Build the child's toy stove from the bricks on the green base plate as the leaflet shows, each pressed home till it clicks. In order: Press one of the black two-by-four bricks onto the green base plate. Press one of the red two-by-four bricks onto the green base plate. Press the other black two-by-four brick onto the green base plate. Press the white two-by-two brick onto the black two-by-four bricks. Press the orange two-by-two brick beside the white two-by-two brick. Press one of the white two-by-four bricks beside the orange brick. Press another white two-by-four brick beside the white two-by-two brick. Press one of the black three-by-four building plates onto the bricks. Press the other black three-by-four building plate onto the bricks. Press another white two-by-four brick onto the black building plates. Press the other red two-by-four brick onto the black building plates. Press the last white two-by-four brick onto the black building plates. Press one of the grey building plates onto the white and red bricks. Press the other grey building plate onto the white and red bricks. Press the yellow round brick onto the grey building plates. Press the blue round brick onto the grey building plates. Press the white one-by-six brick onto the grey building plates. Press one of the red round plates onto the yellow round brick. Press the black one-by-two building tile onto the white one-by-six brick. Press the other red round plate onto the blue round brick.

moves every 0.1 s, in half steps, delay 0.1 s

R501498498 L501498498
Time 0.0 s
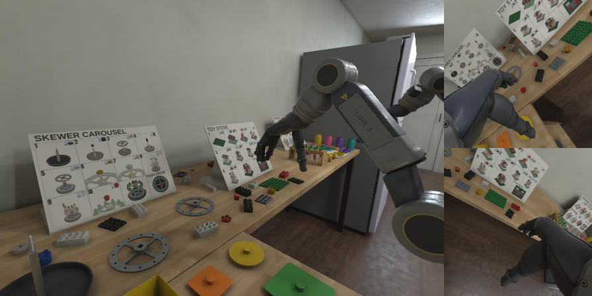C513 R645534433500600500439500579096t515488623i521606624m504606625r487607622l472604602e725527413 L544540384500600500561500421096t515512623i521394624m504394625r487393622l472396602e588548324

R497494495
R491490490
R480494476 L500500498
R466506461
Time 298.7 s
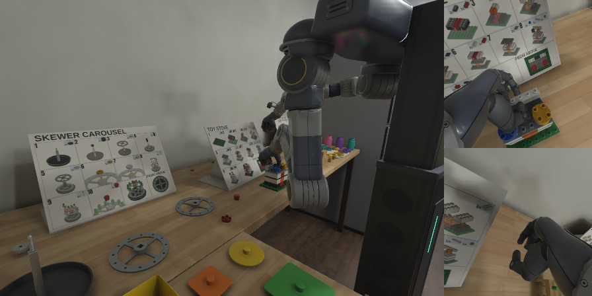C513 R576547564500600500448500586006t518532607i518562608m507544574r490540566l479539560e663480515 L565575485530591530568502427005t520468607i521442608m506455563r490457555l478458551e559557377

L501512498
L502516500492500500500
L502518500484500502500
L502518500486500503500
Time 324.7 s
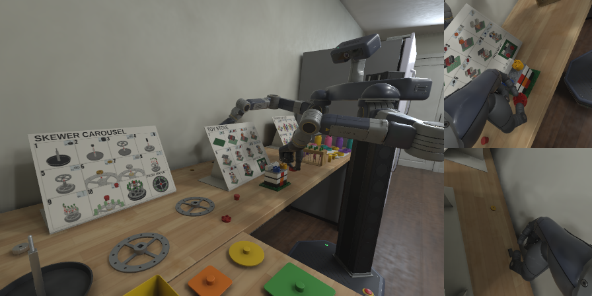C513 R508558556500600500400500492006t518532607i518562608m507544574r490540566l479539560e593499611 L577568454501600502514501401008t518469607i518438608m507455562r490457556l478458551e640524384

L504494540500536500500e443496518
L504494540500538500500e440500523
L502494541502538500500e440496525
L502494541502536500500e441496529
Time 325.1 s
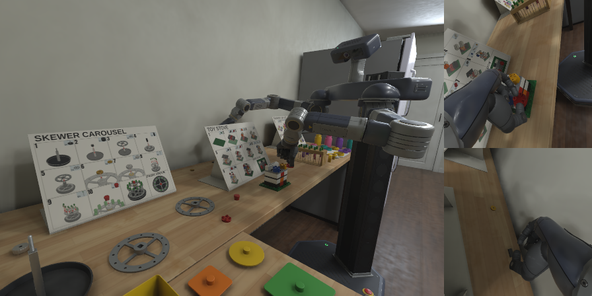C513 R508558556500600500400500492006t518532607i518562608m507544574r490540566l479539560e593499611 L577567463502600501485501401008t518469607i518438608m507455562r490457556l478458551e627523388

L503496538500536500500
L503496538500536500500
L503496538500536500500
L503496538500538500500
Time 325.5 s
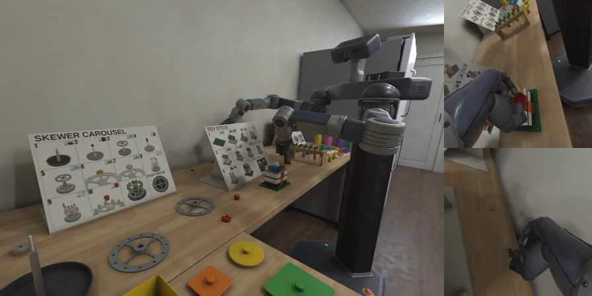C513 R508558556500600500400500492006t518532607i518562608m507544574r490540566l479539560e593499611 L577566472502600501458502409008t518469607i518438608m507455562r490457556l478458551e615523395

L503498538500536500500e448490541
L502502534500532500500
L501506529500528500500
L503512520500520500500
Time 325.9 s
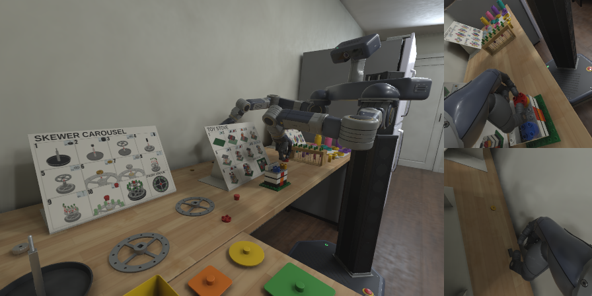C513 R508558556500600500400500492006t518532607i518562608m507544574r490540566l479539560e593499611 L577566480503600501435502424008t518469607i518438608m507455562r490457556l478458551e604521404

L503514512500512500500
L503510503
hold
hold
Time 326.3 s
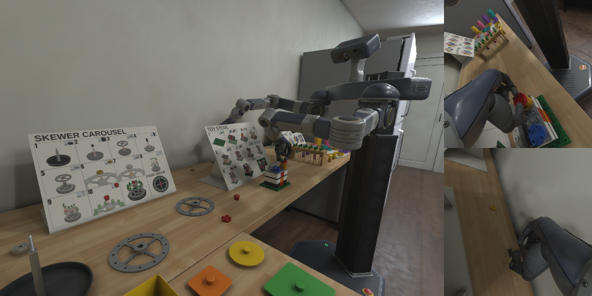C513 R508558556500600500400500492006t518532607i518562608m507544574r490540566l479539560e593499611 L577568483503600500427503432008t518469607i518438608m507455562r490457556l478458551e600523408

hold
hold
L500502502499498502500
L501506504
L502506501
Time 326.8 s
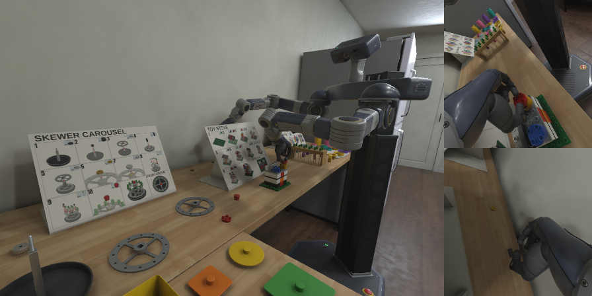C513 R508558556500600500400500492006t518532607i518562608m507544574r490540566l479539560e593499611 L577569483502600500427502431008t518469607i518438608m507455562r490457556l478458551e600523408

L502504500500498500500
L502504500
L502506500
L502508500
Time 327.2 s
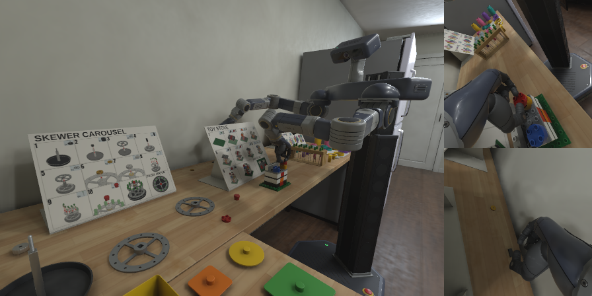C513 R508558556500600500400500492006t518532607i518562608m507544574r490540566l479539560e593499611 L577570484502600500428501430008t518469607i518438608m507455562r490457556l478458551e600524408

L502512500
L502516500
L502518500
L502514500497500503500e498496500
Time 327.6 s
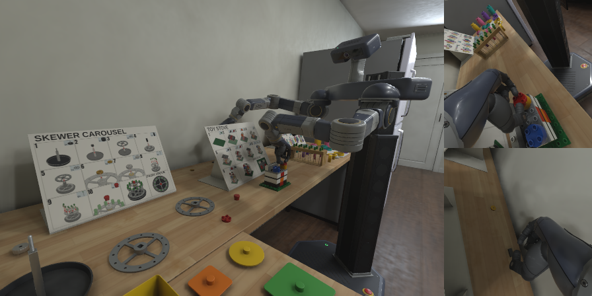C513 R508558556500600500400500492006t518532607i518562608m507544574r490540566l479539560e593499611 L577571484502600500428501430008t518469606i518438608m507455562r490457556l478458551e600524408

L502514500495500505500
hold
L502514500499500502500
hold
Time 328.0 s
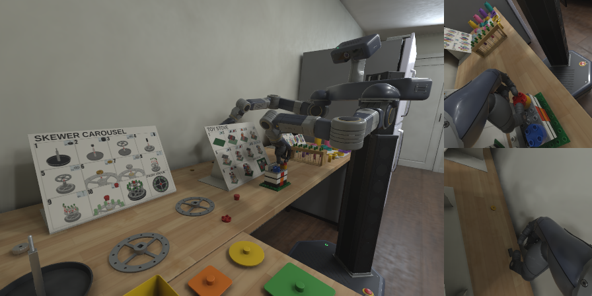C513 R508558556500600500400500492006t518532607i518562608m507544574r490540566l479539560e593499611 L577571484500600498428499430008t518469606i518438607m507455562r490457556l478458551e600523408

hold
L502506500
L502500500t500493497i501507498
Lt500498499i500502499
Lt500501500i500499500
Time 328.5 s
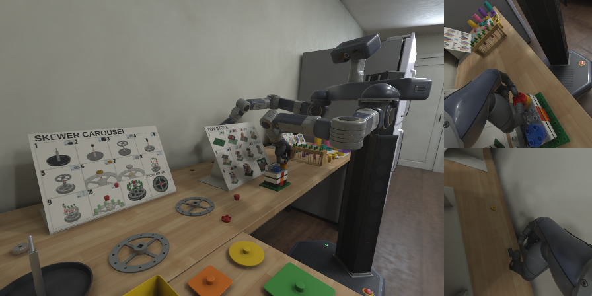C513 R508558556500600500400500492006t518532607i518562608m507544574r490540566l479539560e593499611 L577571484499600498428498430008t518469607i518438607m507455562r490457556l478458551e600523408

Lt500503500i500498500
Lt500504501i500497500
hold
L502500500t500502500i500497500
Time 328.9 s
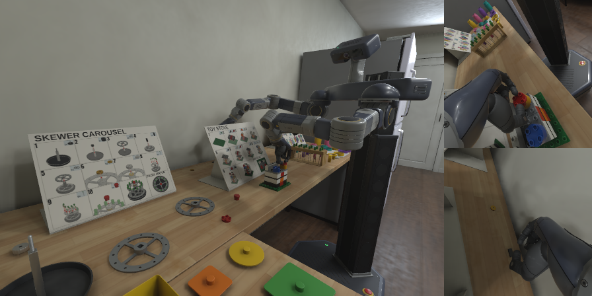C513 R508558556500600500400500492006t518532607i518562608m507544574r490540566l479539560e593499611 L577571484499600498428498430011t518472607i518436607m507455562r490457556l478458551e600523408

hold
L502498500
L502486500
L502476500m500500502r500501501l500501501
L502484500i499499501m500501506r500501502
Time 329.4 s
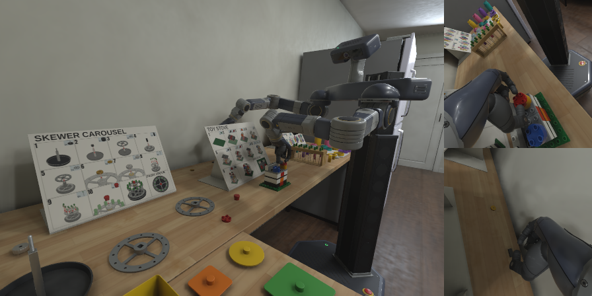C513 R508558556500600500400500492006t518532607i518562608m507544574r490540566l479539560e593499611 L577570484499600498428498430014t518473606i518434607m507455562r490457556l478458551e600522408

L502494501m500502507r500502506l501502505
Lm500501507r500501504l501501504
Lm500500506r500503504
Lr500502504l501501503
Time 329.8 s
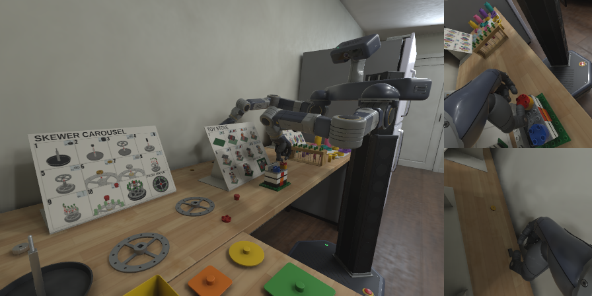C513 R508558556500600500400500492006t518532607i518562608m507544574r490540566l479539560e593499611 L577568484499600498428498430014t518473606i517433608m507457570r490459561l479460555e600522408

hold
L501500498m500500501l500501503
Lr500499501
Lr500499501
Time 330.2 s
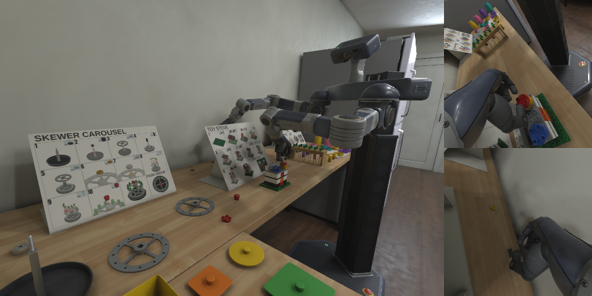C513 R508558556500600500400500492006t518532607i518562608m507544574r490540566l479539560e593499611 L577568484499600498428498430014t518473606i517433608m507457573r490461564l479461558e600522408

Lr500499501l500499501
hold
Lr500500501
R502496500500502500500t499494501i499506500 L504494499
R500490502498504500500 L503480497500498500500
R497490505496510501500t500495501 L500474492500490500500e506484490
